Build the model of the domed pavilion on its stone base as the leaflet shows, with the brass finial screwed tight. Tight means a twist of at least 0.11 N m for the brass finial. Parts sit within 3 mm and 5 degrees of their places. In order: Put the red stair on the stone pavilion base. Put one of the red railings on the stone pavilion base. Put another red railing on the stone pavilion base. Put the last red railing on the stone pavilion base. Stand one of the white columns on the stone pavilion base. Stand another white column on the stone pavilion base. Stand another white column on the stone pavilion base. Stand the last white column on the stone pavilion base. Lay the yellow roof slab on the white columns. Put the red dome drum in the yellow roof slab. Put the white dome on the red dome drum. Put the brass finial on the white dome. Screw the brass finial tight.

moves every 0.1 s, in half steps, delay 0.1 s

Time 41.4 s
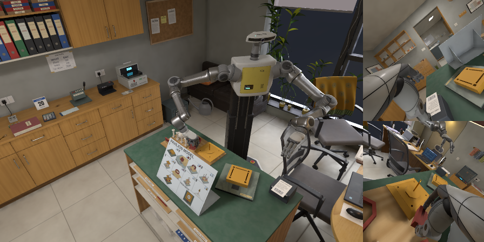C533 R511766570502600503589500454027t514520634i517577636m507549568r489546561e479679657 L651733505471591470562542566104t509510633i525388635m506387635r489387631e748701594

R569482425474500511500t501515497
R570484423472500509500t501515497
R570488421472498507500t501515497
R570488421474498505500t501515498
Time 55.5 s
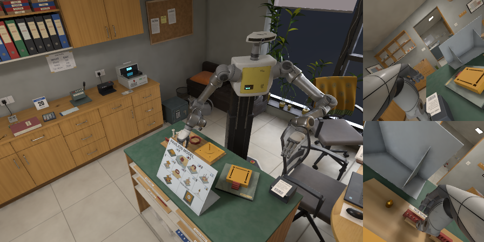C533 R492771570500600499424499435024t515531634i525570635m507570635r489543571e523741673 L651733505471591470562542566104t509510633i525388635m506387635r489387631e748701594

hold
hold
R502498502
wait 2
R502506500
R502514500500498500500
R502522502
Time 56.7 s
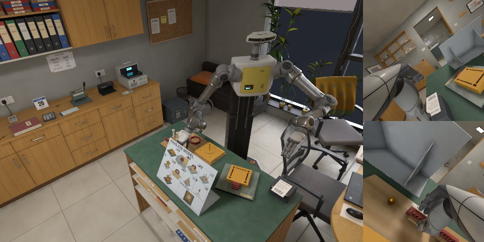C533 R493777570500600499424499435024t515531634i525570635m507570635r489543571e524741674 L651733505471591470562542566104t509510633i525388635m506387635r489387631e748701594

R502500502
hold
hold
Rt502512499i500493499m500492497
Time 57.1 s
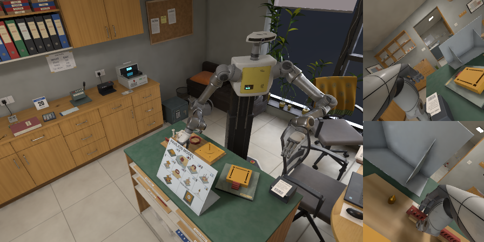C533 R493778570500600499424499435024t515531634i525570635m507570635r489543571e525742674 L651733505471591470562542566104t509510633i525388635m506387635r489387631e748701594

Rt504519496i499489497m499490496
Rt504519495i499490497m499490496
Rt504519493i498490496m499490495
Rt504521491i498490496
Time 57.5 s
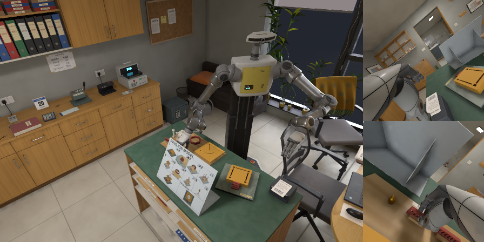C533 R493778570500600499424499435004t517543632i525563634m506563633r489543571e525742674 L651733505471591470562542566104t509510633i525388635m506387635r489387631e748701594

Rt505522489m500491495
hold
Rt504521490i499490496
Rm499490495
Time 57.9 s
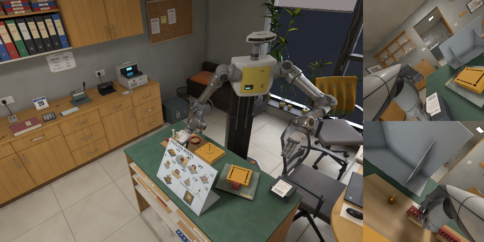C533 R493778570500600499424499435003t518545632i525563634m507563632r489543571e525742674 L651733505471591470562542566104t509510633i525388635m506387635r489387631e748701594

hold
hold
R502486502
R502472502
R504458502
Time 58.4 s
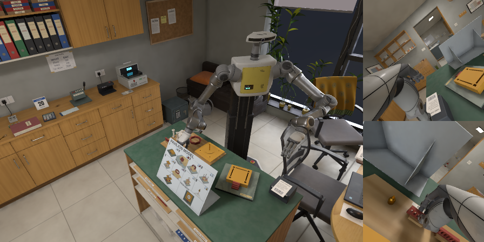C533 R493777570500600499424499435003t518544632i525563634m506563632r489543571e524742674 L651733505471591470562542566104t509510633i525388635m506387635r489387631e748701594

R506452500500496500500
R514450493500490502500
R522452489498484502500
R531460483498478502500
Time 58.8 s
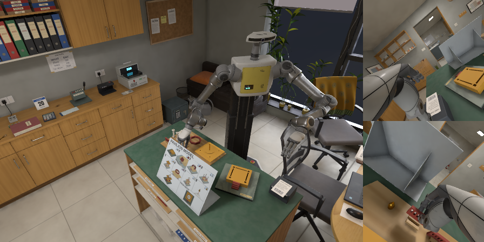C533 R494767569499600499427498431002t518544632i525563634m506563632r489543571e522740673 L651733505471591470562542566104t509510633i525388635m506387635r489387631e748701594

R539468478496474504500
R547474472494468506500e480488495
R551478470492464508500e480486497
R553482470490462508500
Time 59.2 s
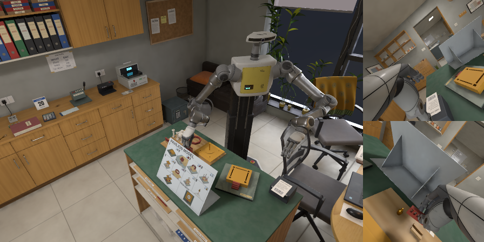C533 R502761563495600495443494418002t518544632i525563634m506563632r489543571e518738672 L651733505471591470562542566104t509510633i525388635m506387635r489387631e748701594

R553484470488462509500
R553486470488462509500
R555488469488462509500
R555490467490462506500
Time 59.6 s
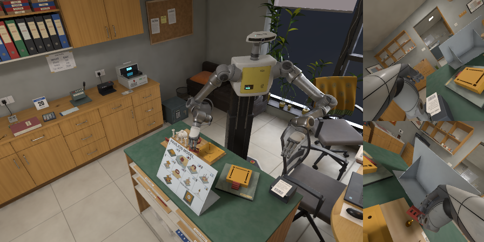C533 R513759556491599487467484407002t518544632i525563634m506563632r489543571e515735671 L651733505471591470562542566104t509510633i525388635m506387635r489387631e748701594

R555490467492462506500
R554490465492460506500
R554490465494460506500
R554490465496460506500
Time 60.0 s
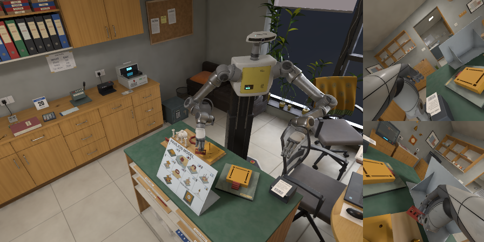C533 R524757548490597479495479402002t518544632i525563634m506563632r489543571e511733668 L651733505471591470562542566104t509510633i525388635m506387635r489387631e748701594

R554492465496460506500
R556492465496460506500
R556494463498460506500
R556494463500460506500
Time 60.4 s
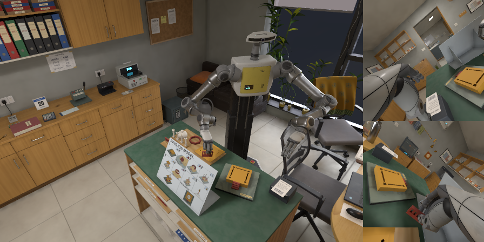C533 R535756541491596475523478405002t518544632i525563634m506563632r489543571e505728660 L651733505471591470562542566104t509510633i525388635m506387635r489387631e748701594

R554494463500460504500
R554494463502460504500
R554494463506460504500
R554494463508460502500
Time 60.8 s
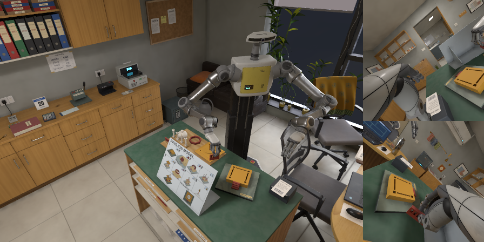C533 R546755533494597474549481415002t518544632i525563634m506563632r489543571e499720647 L651733505471591470562542566104t509510633i525388635m506387635r489387631e748701594

R552496464510462502500
R552496464512462499500
R552496464514462499500
R550498464514462499500
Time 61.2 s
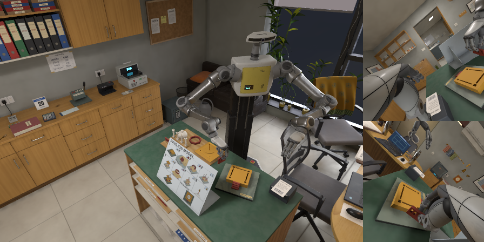C533 R557755525499598481571488431002t518544632i525563634m506563632r489543571e496710630 L651733505471591470562542566104t509510633i525388635m506387635r489387631e748701594

R550500464514464499500
R546502466512466499500
R543504470508468498500
R537510478506474498500
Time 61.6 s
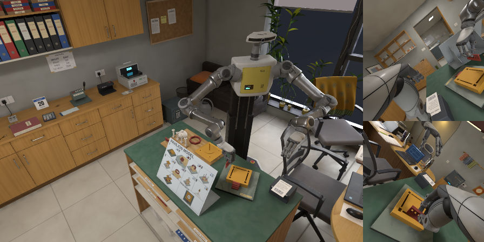C533 R566757518502600490586493450002t518544632i525563634m506563632r489543571e499704612 L651733505471591470562542566104t509510633i525388635m506387635r489387631e748701594

R529516485504480498500
R520528491502486500500
R512536495500492500500
R506538498
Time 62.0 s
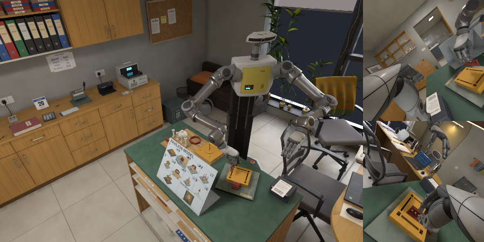C533 R571762514504600494592494462002t518544632i525563634m506563632r489543571e505704603 L651733505471591470562542566104t509510633i525388635m506387635r489387631e748701594

R502530500
R502518502
hold
hold
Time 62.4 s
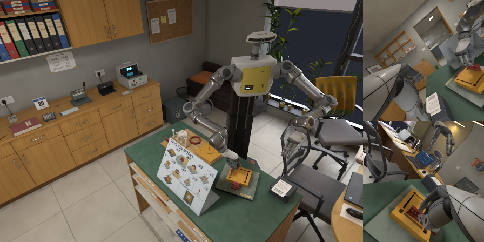C533 R572767514504600493592493462002t518544632i525563634m506563632r489543571e508707603 L651733505471591470562542566104t509510633i525388635m506387635r489387631e748701594

hold
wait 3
R500498504502500504500
R500500504504500506500
R502502504504502508500
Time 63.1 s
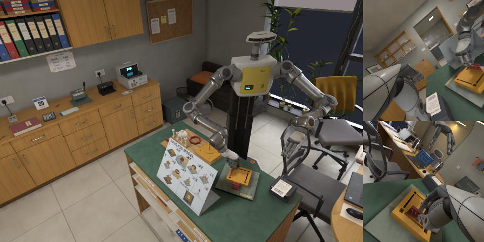C533 R572767514503600494592495462002t518544632i525563634m506563632r489543571e508707603 L651733505471591470562542566104t509510633i525388635m506387635r489387631e748701594

R504502502504502506500
R504502502502500504500
R502504502
R500504504
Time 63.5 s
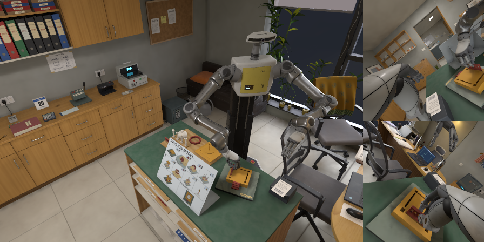C533 R572769514499600497592500461002t518544632i525563634m506563632r489543571e509707601 L651733505471591470562542566104t509510633i525388635m506387635r489387631e748701594

R500502504
R502500506
R502500506
R502502504502500500500
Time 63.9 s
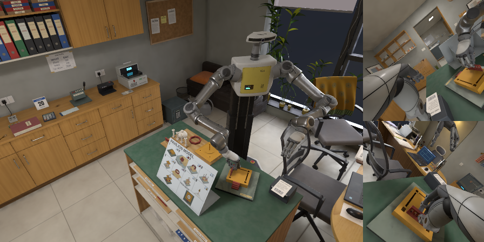C533 R572769515499600497592499461002t518544632i525563634m506563632r489543571e509707601 L651733505471591470562542566104t509510633i525388635m506387635r489387631e748701594

R502504502504500498500
R502506500504500498500
R500510500506500498500
R500512502
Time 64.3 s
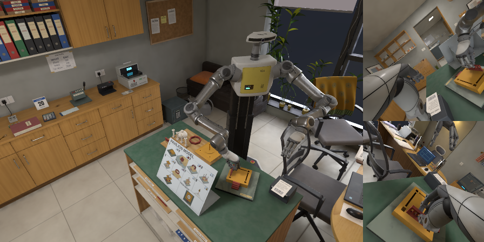C533 R572770514500600499592499461002t518544632i525563634m506562632r489543571e510707600 L651733505471591470562542566104t509510633i525388635m506387635r489387631e748701594

R500512504504500498500
R500506502
R502504502
hold
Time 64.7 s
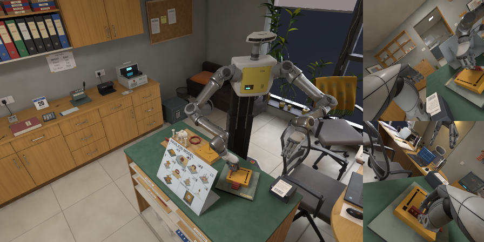C533 R572773514502600501592499461002t518544632i525563634m506562632r489543571e511708600 L651733505471591470562542566104t509510633i525388635m506387635r489387631e748701594

hold
hold
Rt502511496i499495498m500495498
Rt500499500i500499500m500499500
Ri500501500m500501500
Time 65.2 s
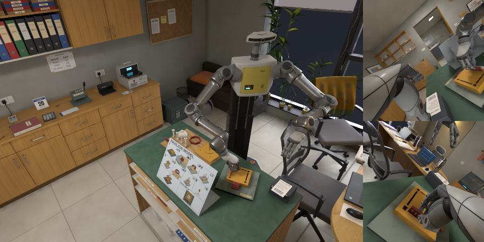C533 R572773514502600501592499461003t518544632i525564634m506563632r489543571e511708600 L651733505471591470562542566104t509510633i525388635m506387635r489387631e748701594

hold
Rt500500499i500501500m500501500
R500496502i500501500m500501500
Rt500498500i500503500m500503500
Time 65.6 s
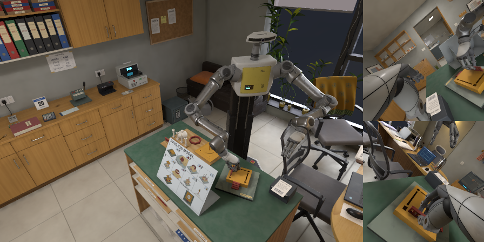C533 R572773514502600501592499461007t517542632i525565634m506564632r489543571e511708600 L651733505471591470562542566104t509510633i525388635m506387635r489387631e748701594

R500494502t500498500
R502482504t499497500
R502468504t499493502i500502501m500503502
R496454506500502500500t499492502i500502501m501503502
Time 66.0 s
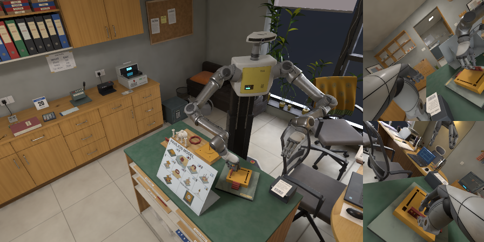C533 R572771514502600501592499461012t517539632i525568634m506567632r489543571e511708600 L651733505471591470562542566104t509510633i525388635m506387635r489387631e748701594

R490450508500506500500m501502502
R483454517498512500500t499496501m501501501
R475462525494516500500
R464474534492522500500
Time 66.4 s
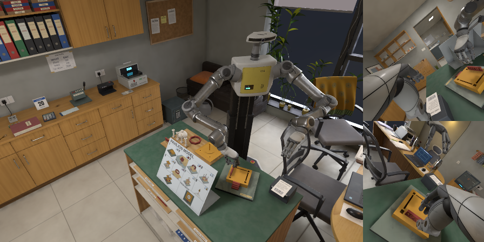C533 R569762516502600500590499456022t515532634i525570635m507570635r489543571e506704602 L651733505471591470562542566104t509510633i525388635m506387635r489387631e748701594

R456478538490528500500
R448484546488532499500
R446488549484534499500m500501500
R444492551484534501500
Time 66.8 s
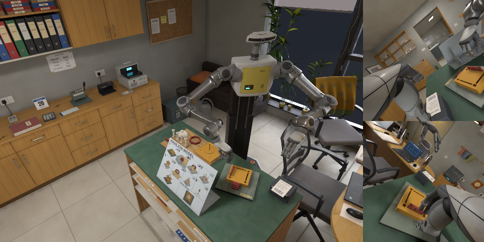C533 R559758524501600492579494439023t515531634i525570635m507570635r489543571e497702616 L651733505471591470562542566104t509510633i525388635m506387635r489387631e748701594

R444492551484536501500
R444494551484536501500
R442494551486536501500
R440496553488538501500
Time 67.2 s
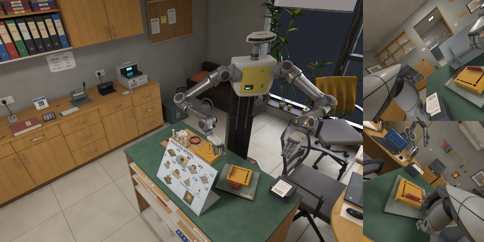C533 R548756533497598481562487422023t515531634i525570635m507571635r489543571e491705636 L651733505471591470562542566104t509510633i525388635m506387635r489387631e748701594

R440498553492538498500
R438498553496538498500
R438498551498540498500
R436500551500540498500
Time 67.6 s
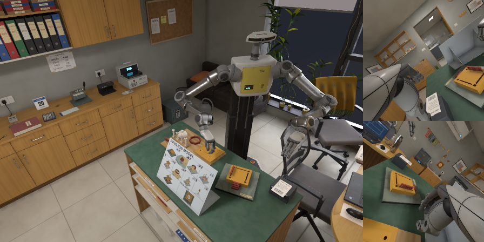C533 R535755543493597477539482410023t515531634i525570635m507571635r489543571e492711655 L651733505471591470562542566104t509510633i525388635m506387635r489387631e748701594

R436500551502540496500e527534569
R436500551502540496500e529530563
R436502553502540496500
R436502553502540496500
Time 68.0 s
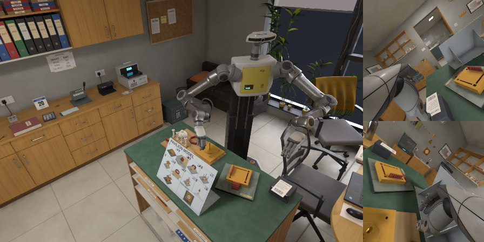C533 R522755553491598480512481403023t515531634i525570635m507571635r489543571e496716671 L651733505471591470562542566104t509510633i525388635m506387635r489387631e748701594

R436502553504540496500
R436504551504540496500
R436504551506540494500
R438506551508540494500
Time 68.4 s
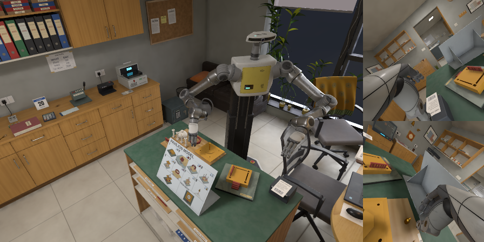C533 R509755564491598484484483403023t515531634i525570635m507571635r489543571e502719682 L651733505471591470562542566104t509510633i525388635m506387635r489387631e748701594

R438506549508538494500
R438508549508538492500
R436508549508538492500
R436510551510540492500
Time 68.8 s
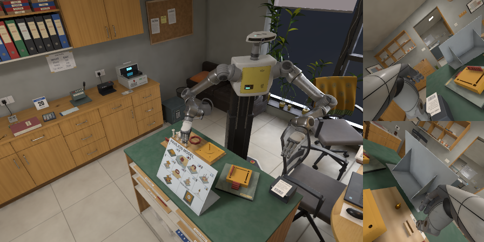C533 R496756574494599491458489410023t515531634i525570635m507571635r489543571e505721689 L651733505471591470562542566104t509510633i525388635m506387635r489387631e748701594

R438510549508538494500
R442514547508536494500
R446518545506534496500
R456522538506530496500
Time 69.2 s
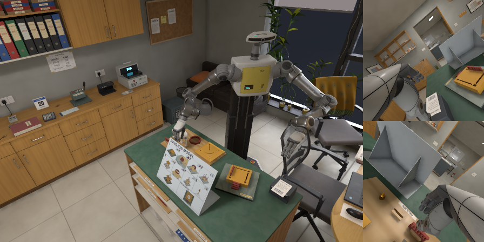C533 R484759583498600497435496424023t515531634i525570635m507571635r489543571e508722692 L651733505471591470562542566104t509510633i525388635m506387635r489387631e748701594

R465530532504524498500
R477538521502516500500e512514501
R485544515502510500500e514514501
R492540508
